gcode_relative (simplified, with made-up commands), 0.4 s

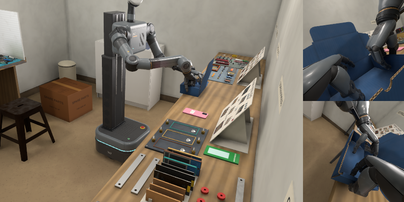R 632 -91 859, 11 -16 -98, 21 97 -14, 5, tips 13 29 123, 24 56 123, 6 47 65, -14 43 57. L 656 34 862, 37 -44 -81, -86 17 -49, 53, tips 18 0 125, 28 -97 125, 6 -44 75, -13 -41 67. Base. Camera 1230 -1762 1574, -43 80 -43, 86 50 7

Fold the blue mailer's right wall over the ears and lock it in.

T1 G91 G1 X-0.5 Y-6.4 Z3.3 A12.6 B1.8 C-3.4 S3.2
T1 M100 (thumb) 1.2 -1.9 0.6
T1 M100 (index) 0.3 -4.1 0.9
T1 M100 (middle) 0.0 -1.5 5.5
T1 M100 (ring) 0.0 -1.5 5.0
T2 G91 G1 X-2.7 Y0.0 Z4.1 A0.4 B-3.3 C0.0 S78.2
T2 M100 (thumb) -0.6 4.2 -2.5
M100 (base) -0.1 0.0 0.1
